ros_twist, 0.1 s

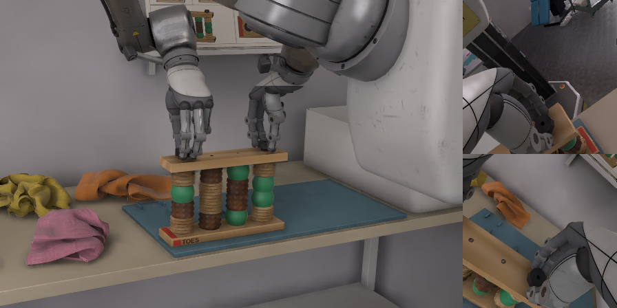R 577 -25 981, 0 -1 -100, 100 -1 0, 26, tips 15 30 135, 26 71 136, 6 72 136, -11 47 60. L 579 141 981, 0 0 -100, 100 -5 0, 27, tips 15 -29 134, 26 -71 135, 7 -72 135, -11 -47 60. Base. Camera -527 632 1288, 86 -45 -25, -46 -89 3

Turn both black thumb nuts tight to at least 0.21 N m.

right_twist: {linear: {x: -0.005, y: 0.003, z: 0.002}, angular: {x: -0.01, y: -0.02, z: 1.89}}
right_gripper: {position: 0.033}
right_thumb: {thumb_x: -0.011, thumb_y: -0.048, thumb_z: -0.003}
right_index: {index_x: 0.000, index_y: 0.042, index_z: -0.002}
right_middle: {middle_x: 0.000, middle_y: 0.045, middle_z: -0.002}
right_ring: {ring_x: 0.000, ring_y: -0.011, ring_z: 0.010}
left_twist: {linear: {x: -0.007, y: 0.007, z: 0.002}, angular: {x: 0.02, y: 0.01, z: 1.89}}
left_gripper: {position: 0.031}
left_thumb: {thumb_x: -0.001, thumb_y: 0.015, thumb_z: 0.000}
left_index: {index_x: -0.003, index_y: -0.011, index_z: 0.001}
left_middle: {middle_x: 0.000, middle_y: -0.020, middle_z: -0.001}
left_ring: {ring_x: 0.000, ring_y: 0.000, ring_z: 0.000}
cmd_vel: {linear: {x: 0.000, y: 0.000}, angular: {z: 0.00}}
